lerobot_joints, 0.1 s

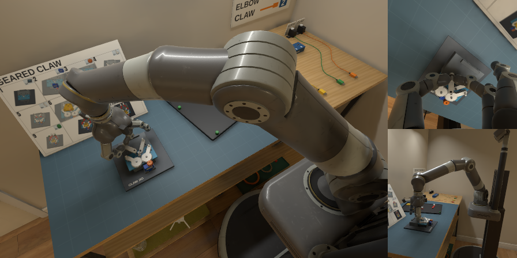R joints -61 41 -23 77 -9 76 72, 517 450 869, 4 -6 -100, 56 -83 7, 5, tips 0 -16 158, 30 96 176, 0 12 160, -30 95 176. Torso joints 626. Base. Camera 53 415 1474, 53 -27 -80, -50 -87 -4
{"j1.pos": -60.6, "j2.pos": 41.1, "j3.pos": -22.7, "j4.pos": 77.4, "j5.pos": -9.4, "j6.pos": 76.4, "j7.pos": 72.1, "grip.pos": 3, "thumb_x.pos": 0.0, "thumb_y.pos": -16.4, "thumb_z.pos": 158.4, "index_x.pos": 30.3, "index_y.pos": 95.5, "index_z.pos": 175.9, "middle_x.pos": 0.0, "middle_y.pos": 12.1, "middle_z.pos": 160.5, "ring_x.pos": -30.3, "ring_y.pos": 95.3, "ring_z.pos": 175.9, "t1.pos": 626.1, "forward.pos": 0.0, "left.pos": 0.0, "turn_left.pos": 0.0}

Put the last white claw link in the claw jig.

{"j1.pos": -60.4, "j2.pos": 41.1, "j3.pos": -22.6, "j4.pos": 77.5, "j5.pos": -9.2, "j6.pos": 76.1, "j7.pos": 72.0, "grip.pos": 0, "thumb_x.pos": 0.0, "thumb_y.pos": -8.6, "thumb_z.pos": 154.0, "index_x.pos": 30.3, "index_y.pos": 95.8, "index_z.pos": 175.7, "middle_x.pos": 0.0, "middle_y.pos": 0.3, "middle_z.pos": 154.1, "ring_x.pos": -30.3, "ring_y.pos": 95.0, "ring_z.pos": 176.0, "t1.pos": 626.1, "forward.pos": 0.1, "left.pos": 0.0, "turn_left.pos": 0.0}
